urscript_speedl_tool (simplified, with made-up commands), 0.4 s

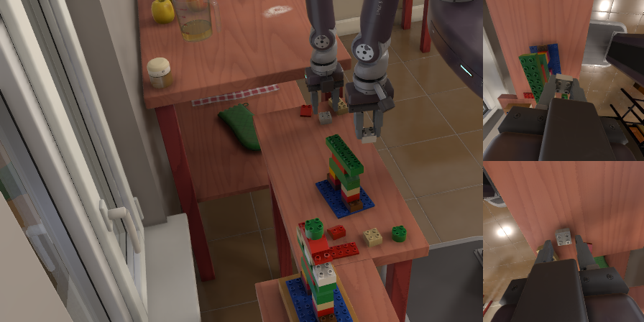R 119 949 1286, 0 100 0, -99 0 -10, 45. L 188 828 1016, 0 100 0, 100 0 4, 30. Base. Camera 1759, -8 65 75, 99 12 0

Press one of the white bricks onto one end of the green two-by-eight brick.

right: speedl(in_tool([0.000, 0.000, 0.000, 0.00, 0.00, 0.00]), a=5)
right: rq_move(133)
left: speedl(in_tool([-0.144, -0.100, -0.019, 0.00, 0.00, -0.58]), a=5)
left: rq_move(255)
set_base([0.000, 0.000, 0.000])
